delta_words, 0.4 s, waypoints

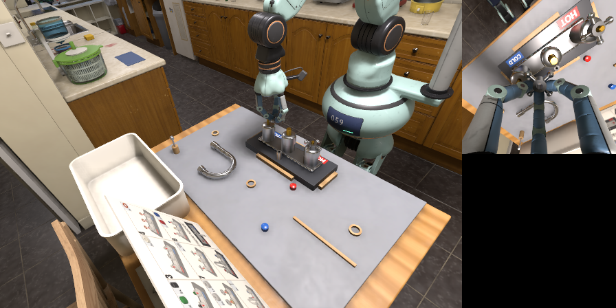R 79 441 657, 5 100 -1, -43 1 -90, 13, tips 0 -18 146, 17 10 146, -4 3 145. Base. Camera 1472, -8 66 75, 99 12 0

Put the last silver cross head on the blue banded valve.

R left 20 down 12 away 44 tipaway 1 cw 9 close 13t500506497i493494497m504498498 B500500500
